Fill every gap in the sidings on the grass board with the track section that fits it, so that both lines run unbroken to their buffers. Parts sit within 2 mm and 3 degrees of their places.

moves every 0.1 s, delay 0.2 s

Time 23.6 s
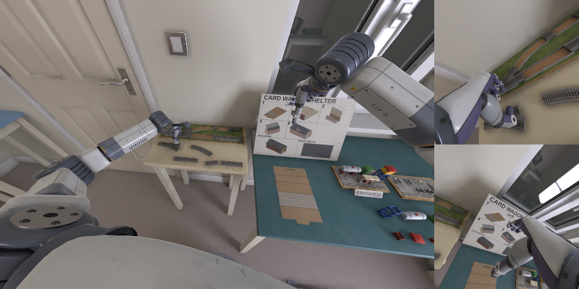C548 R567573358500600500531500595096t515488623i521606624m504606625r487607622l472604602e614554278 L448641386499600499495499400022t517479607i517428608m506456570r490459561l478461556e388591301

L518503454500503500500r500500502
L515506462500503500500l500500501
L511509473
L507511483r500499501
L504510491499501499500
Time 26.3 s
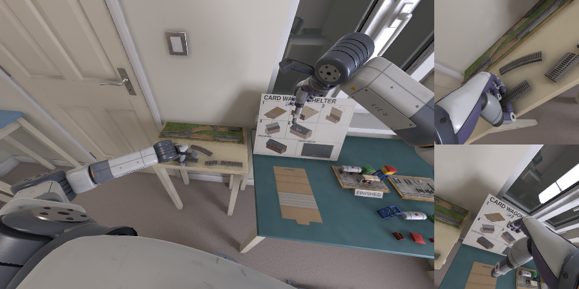C548 R567573358500600500531500595096t515488623i521606624m504606625r487607622l472604602e614554278 L458651361500600500488500401013t517473606i517434608m506457574r490460566l478461560e384593293

Lt499504500i500505500
Lt500499500i500501499
Lt501494499i501503498m500500499r500500498l501500498
Lt501491498i501505497m500500497r500500497
L500496500t500492498i501507497l501500497
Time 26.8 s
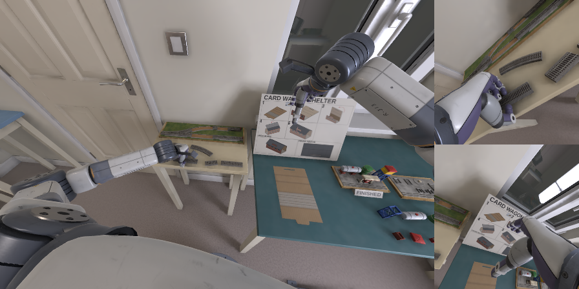C548 R567573358500600500531500595096t515488623i521606624m504606625r487607622l472604602e614554278 L458651361500600500488500401012t517474606i518437607m506457574r490460566l478461559e384593293

L500490501t500492498i501508497m500500497r500500497
L503482506t500492497i501509496m500500497r500500497l501500498
L507477515m500500497l501500498
L513478527500500501500i502509496m500500497r500500497l500500498
L518485540500499502500
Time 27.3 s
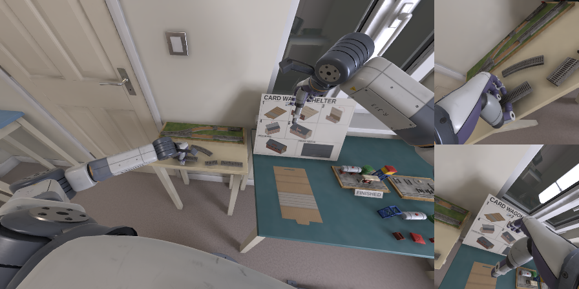C548 R567573358500600500531500595096t515488623i521606624m504606625r487607622l472604602e614554278 L459644364500600500488500401011t517472607i518437608m506457568r490460561l479460555e384592295

L522493548m500500497r500499497l500500498
L523498551501500502500e540511531
L522499550501500502500m500500497r500499498l500499498e540506530
L521499547501500502500
L519501541
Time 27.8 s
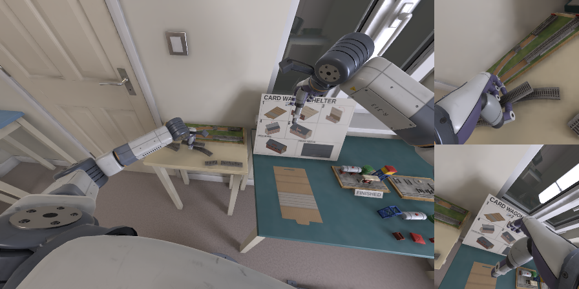C548 R567574358500600500531500595096t515488623i521606624m504606625r487607622l472604602e614554278 L469641387496600500489499401010t517472607i518436608m506457564r490459558l479460553e401597309

L516502535501500501500m500499499r500499499l500499499
L511504526
L507505518501500501500
L504505510m500499499r499499499l500499499
L502505505
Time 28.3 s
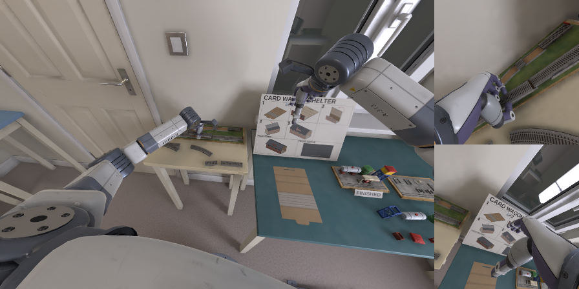C548 R567574358500600500531500595096t515488623i521606624m504606625r487607622l472604602e614554278 L475642400495600500489499401011t517472607i518436608m506456563r490458557l478459552e415598317

L501504502
hold
L500502500
hold
hold
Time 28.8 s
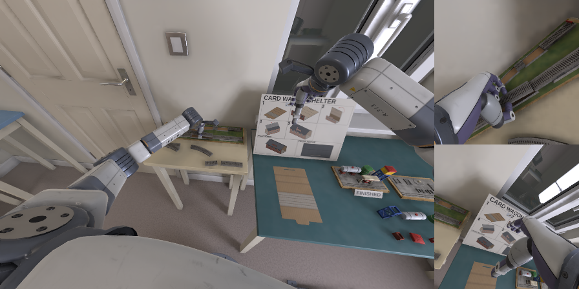C548 R567574358500600500531500595096t515488623i521606624m504606625r487607622l472604602e614554278 L476644402495600501489500401011t517472607i518436608m506455562r490458556l478458551e417598318

hold
L499503500499498499500
L498507500499497498500
L499507500499498498500
L502504500500499498500
L502502500500500498500
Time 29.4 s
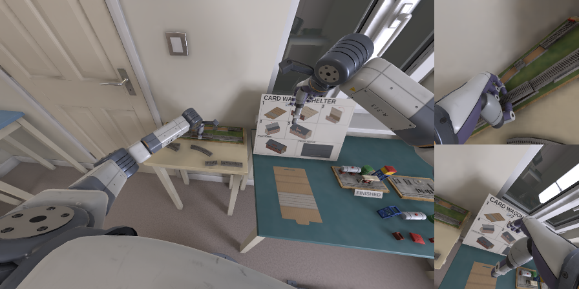C548 R567574358500600500531500595096t515488623i521606624m504606625r487607622l472604602e614554278 L476646402496600499491499400011t517472607i518436608m506455562r490458556l478458551e417599317

L501503500499500497500
L499504500499500496500
L499505500499500496500
L499505500500500497500
L499503500
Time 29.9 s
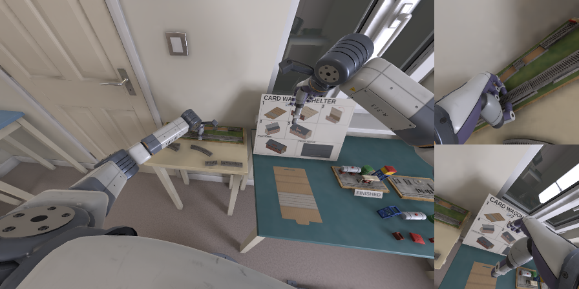C548 R567574358500600500531500595096t515488623i521606624m504606625r487607622l472604602e614554278 L476647402501600498491499400011t517472607i518436608m506455562r490458556l478458551e417600316

L499502500
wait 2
Lt500497498i500505498
Lt499500500i500501500
L499501500t500502500i500498500
Lt500505501i500496500
Li500496500
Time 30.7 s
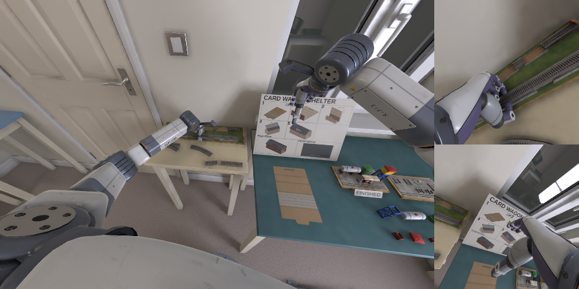C548 R567574358500600500531500595096t515488623i521606624m504606625r487607622l472604602e614554278 L476648402503600499491499400012t517472607i518436608m506455562r490458556l478458551e416600316

Lt500503500
Li500497500m500500501r500500501l500500501
Lt500499499m500501503r500501502
L501496500i499499499m500501506r501503503l501502505
L501489499500502500500m500500506r500501506l501502503
L501483492500505501500m500500506r500501504l501502506
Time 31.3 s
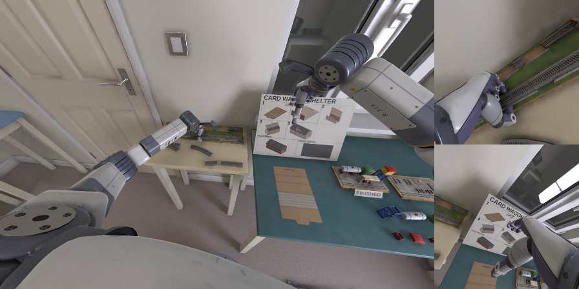C548 R567574358500600500531500595096t515488623i521606624m504606625r487607622l472604602e614554278 L476649402503600498491499400018t517476607i518431608m506456564r490458557l478458552e416600316

L500482479501511501500m500500506r500500503
L502487465501516501500m500501505r500500502l501501504e470493489
L501494457501518501500r500500502l500500502
L502500457500518501500r500500502l500500501
L502506462500516501500r500500502
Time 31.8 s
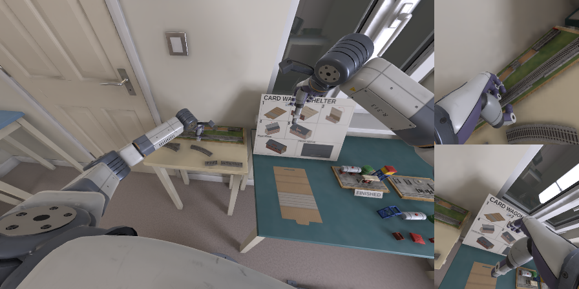C548 R567574358500600500531500595096t515488623i521606624m504606625r487607622l472604602e614554278 L476642392501600499476500403017t517475607i517431607m506456573r490460563l479461559e406597312

L502509472500513501500r500500502
L502511482500509500500
L501510492500505500500
L500507497
L499504500500501500500
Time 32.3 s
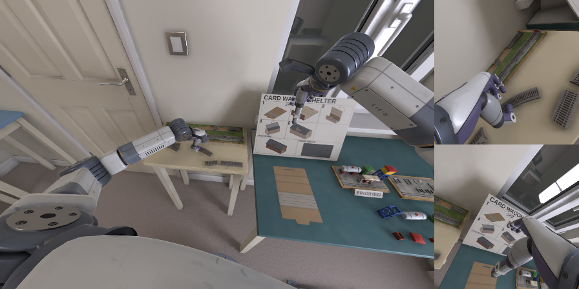C548 R567573358500600500531500595096t515488623i521606624m504606625r487607622l472604602e614554278 L477645378500600500455500411017t517475607i517431607m506457574r490460566l478461559e399597307

hold
hold
hold
L501504500
L501508500500501500500
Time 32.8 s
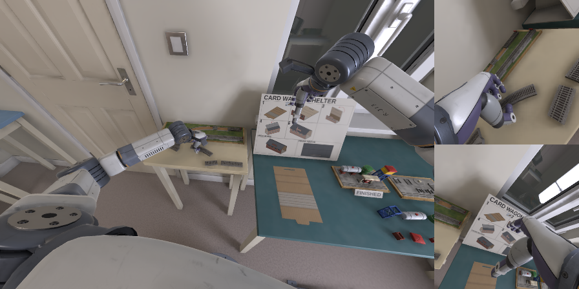C548 R567573358500600500531500595096t515488623i521606624m504606625r487607622l472604602e614554278 L477646378500600500454500411017t517475607i517431607m506457574r490460566l478461559e399597307

L501511500
L500510500
L500508500
L500505500
L500503500
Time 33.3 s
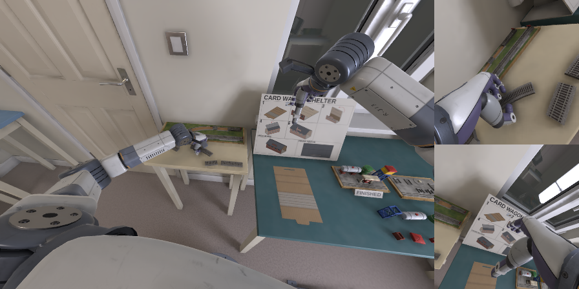C548 R567573358500600500531500595096t515488623i521606624m504606625r487607622l472604602e614554278 L477650378500600500453500412017t517475607i517431607m506457574r490460566l478461559e399598306

hold
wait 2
Lt500495500i500504501
hold
Li500505500
Lt500499500i501506500
